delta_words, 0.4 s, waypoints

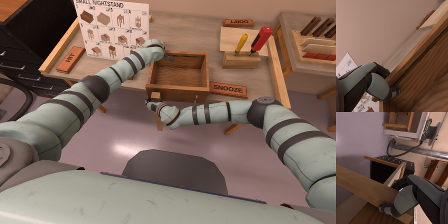R -74 579 333, 8 59 81, -100 1 9, 33, tips 17 13 104, 18 59 105, 5 59 105. L -42 534 600, 2 97 26, -9 26 -96, 13, tips 13 -27 103, 18 -53 106, 3 -53 107. Base. Head 9 58. Camera 1351, -2 91 42, 100 2 0

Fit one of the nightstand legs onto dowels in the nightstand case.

R right 3 up 2 away 8 tipaway 1 close 15t501543482i499472488m499486495 L up 1 near 4 tipaway 0 close 13t505464479i498532483m502521489 B500500500 E500499
